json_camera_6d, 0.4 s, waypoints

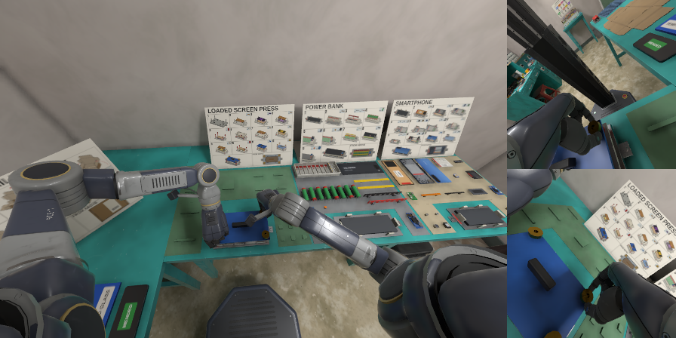R 39 160 644, 0 65 76, -38 -70 60, 10, tips 10 30 124, 15 64 126, 7 45 63, -10 42 57, -22 42 52. L -134 236 579, 0 65 76, -20 -74 64, 11, tips 17 -29 124, 15 -64 125, 7 -45 63, -10 -43 56, -22 -42 51. Base. Camera 667, 0 -65 -76
{"right": {"position": [0.039, 0.160, 0.644], "rotation": [-0.925, 0.289, -0.247, -0.380, -0.700, 0.604], "gripper": 0.010, "thumb": [0.010, 0.030, 0.124], "index": [0.015, 0.064, 0.126], "middle": [0.007, 0.045, 0.063], "ring": [-0.010, 0.042, 0.057], "little": [-0.022, 0.042, 0.052]}, "left": {"position": [-0.134, 0.236, 0.579], "rotation": [-0.979, 0.156, -0.132, -0.204, -0.740, 0.641], "gripper": 0.011, "thumb": [0.017, -0.029, 0.124], "index": [0.015, -0.064, 0.125], "middle": [0.007, -0.045, 0.063], "ring": [-0.010, -0.043, 0.056], "little": [-0.022, -0.042, 0.051]}, "base": [0.000, 0.000, 0.000]}

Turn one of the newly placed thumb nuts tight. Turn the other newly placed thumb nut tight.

{"right": {"position": [0.036, 0.164, 0.643], "rotation": [-0.921, 0.292, -0.256, -0.388, -0.693, 0.607], "gripper": 0.014, "thumb": [0.007, 0.027, 0.123], "index": [0.015, 0.068, 0.125], "middle": [0.007, 0.045, 0.062], "ring": [-0.010, 0.043, 0.055], "little": [-0.021, 0.041, 0.051]}, "left": {"position": [-0.133, 0.237, 0.579], "rotation": [-0.979, 0.156, -0.133, -0.205, -0.739, 0.641], "gripper": 0.017, "thumb": [0.018, -0.024, 0.124], "index": [0.016, -0.070, 0.125], "middle": [0.007, -0.045, 0.063], "ring": [-0.010, -0.043, 0.055], "little": [-0.021, -0.041, 0.052]}, "base": [0.000, 0.000, 0.000]}
